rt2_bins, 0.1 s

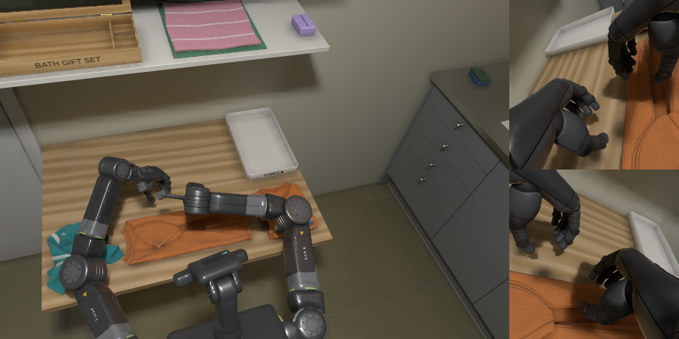R 601 -3 103, 7 14 -99, 94 -34 2, 38, tips 15 20 125, 21 74 125, 4 74 126, -13 74 122, -28 76 109. L 672 82 101, -13 -10 -99, -51 86 -2, 39, tips 15 -20 124, 21 -74 126, 4 -74 125, -13 -74 122, -28 -76 109. Base. Camera -161 124 1244, 58 -26 -77, -31 -95 9

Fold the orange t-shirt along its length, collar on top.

0 128 127 128 128 128 128 153 128 128 128 128 128 128 128 128 128 128 128 128 128 128 128 128 127 128 128 128 128 152 128 128 128 128 128 128 128 128 128 128 128 128 128 128 128 128 131 126
